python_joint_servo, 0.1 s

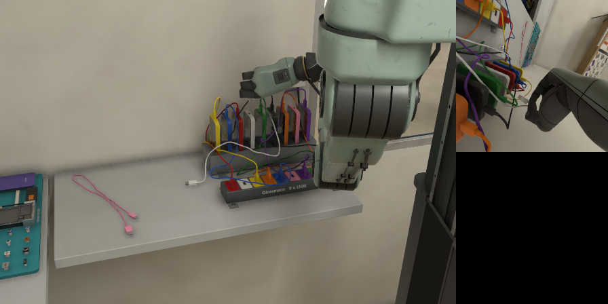R joints 99 41 77 71 -94 -140, 203 -703 1078, 55 -75 -36, 80 60 -5, 0, tips 23 49 130, 25 62 131, 9 54 75, -14 51 67. Torso joints 621. Camera 285 672 1612, -2 -88 -47, -100 2 -1
arm.servo_j([1.725, 0.723, 1.349, 1.233, -1.640, -2.447])
arm.gripper.move(0.000)
arm.move_thumb(0.023, 0.049, 0.130)
arm.move_index(0.025, 0.062, 0.131)
arm.move_middle(0.009, 0.054, 0.075)
arm.move_ring(-0.014, 0.051, 0.067)
torso.move(0.621)

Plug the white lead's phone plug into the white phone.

arm.servo_j([1.728, 0.765, 1.255, 1.259, -1.697, -2.515])
arm.move_thumb(0.028, 0.079, 0.106)
arm.move_index(0.032, 0.034, 0.107)
